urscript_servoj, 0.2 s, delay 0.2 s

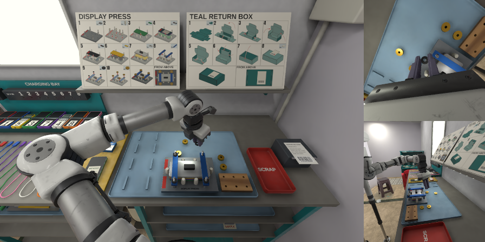R joints -58 98 81 121 83 79 -18, 690 -67 112, 19 -19 -96, -72 -70 0, 18. Torso joints 638. Base. Head 0 38. Camera 256 0 562, 79 0 -62, 0 -100 0
servoj([-1.0122, 1.7131, 1.4065, 2.1073, 1.4521, 1.3747, -0.3217])
rq_move(213)
set_torso([0.638])
set_base([0.000, 0.000, 0.0000])
set_head([0.0007, 0.6646])

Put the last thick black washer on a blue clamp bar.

servoj([-1.0017, 1.6841, 1.3931, 2.1532, 1.4105, 1.3845, -0.1304])
rq_move(227)
